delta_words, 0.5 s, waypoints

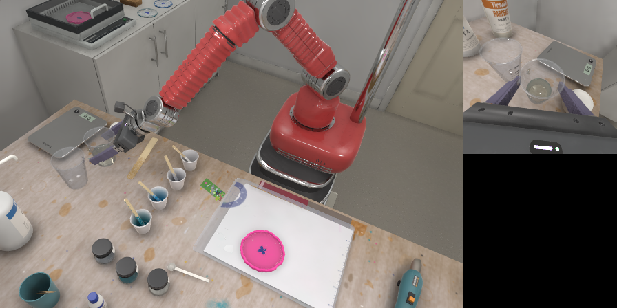R -363 781 733, -77 64 5, 6 0 100, 100. Camera 843, 5 73 68, 100 -7 0

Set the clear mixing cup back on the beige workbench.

R right 11 up 8 tipaway 0
